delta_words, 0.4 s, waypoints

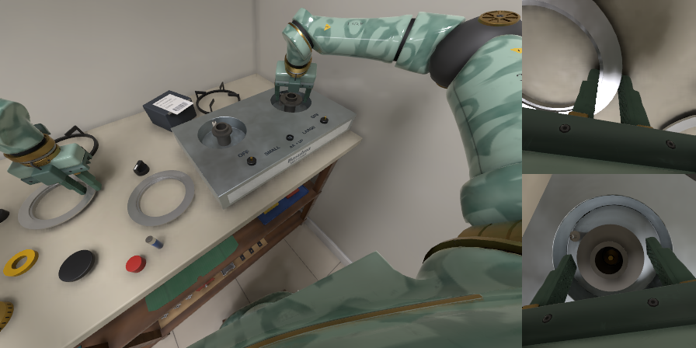R 104 318 566, 5 92 40, 99 1 -14, 84. L -453 387 246, 0 100 -1, 92 0 38, 24. Base. Camera 404, 0 80 60, 100 0 0

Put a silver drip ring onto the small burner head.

R left 2 up 24 near 3 ccw 1 L right 4 up 21 near 4 tipaway 0 close 14 B500500500
